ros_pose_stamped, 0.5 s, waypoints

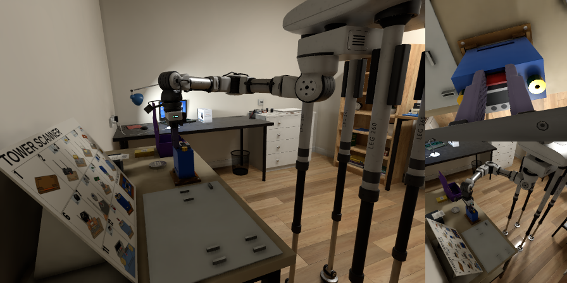R 715 -175 960, 0 0 -100, -4 -100 0, 23. Base. Camera 862 607 1160, -34 -91 -24, -93 36 -3
pose: {position: {x: 0.7146, y: -0.1751, z: 0.9601}, orientation: {x: -1.000, y: 0.021, z: 0.002, w: 0.001}}
gripper: {position: 0.0228}
base: {forward: 0.0000, left: 0.0000, turn_left: 0.000}

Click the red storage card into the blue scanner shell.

pose: {position: {x: 0.7143, y: -0.1760, z: 0.9624}, orientation: {x: -1.000, y: 0.021, z: 0.003, w: 0.001}}
gripper: {position: 0.0367}
base: {forward: 0.0000, left: 0.0001, turn_left: 0.000}
